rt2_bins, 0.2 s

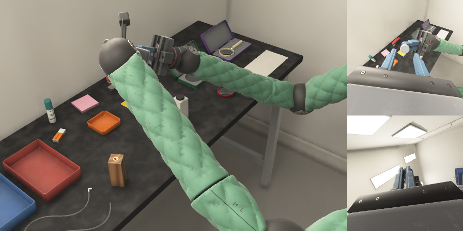R 849 -413 383, 77 43 47, 30 41 -86, 6. L 856 -347 419, -9 -89 -45, -94 22 -25, 46. Camera 823 632 986, -6 -77 -63, -99 10 -3

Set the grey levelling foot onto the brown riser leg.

0 128 128 128 128 128 128 255 127 128 128 128 128 128 148
